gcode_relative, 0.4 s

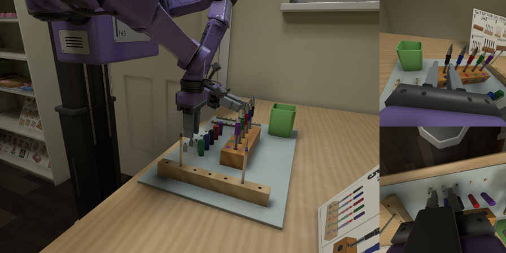R 383 -99 56, 0 0 -100, 4 100 0, 27. L 489 46 109, 93 -30 -21, -31 -95 0, 24. Base. Camera 630 -701 333, -36 86 -37, 92 39 2

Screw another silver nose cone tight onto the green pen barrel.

T1 G91 G1 X-0.8 Y1.8 Z-25.5
